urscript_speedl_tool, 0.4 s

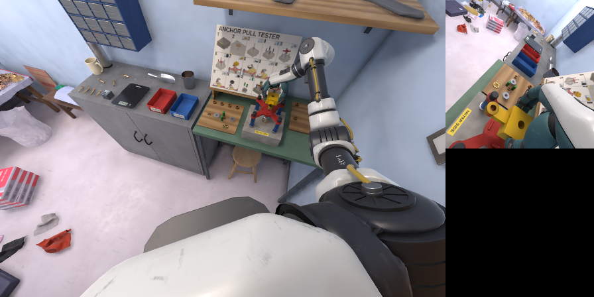R 223 486 564, -1 100 0, -95 -1 31, 45, tips 16 16 124, 24 75 125, 6 75 125, -10 42 56, -22 41 51. Base. Camera 1537, 0 85 52, 100 0 0

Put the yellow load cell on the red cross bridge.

speedl(in_tool([-0.001, -0.001, 0.063, 0.00, 0.01, 0.00]), a=5)
rq_move(175)
set_thumb([0.000, 0.000, 0.000])
set_index([0.000, 0.000, 0.000])
set_middle([0.000, 0.000, 0.000])
set_ring([0.000, 0.000, 0.000])
set_little([0.000, 0.000, 0.000])
set_base([0.000, 0.000, 0.000])
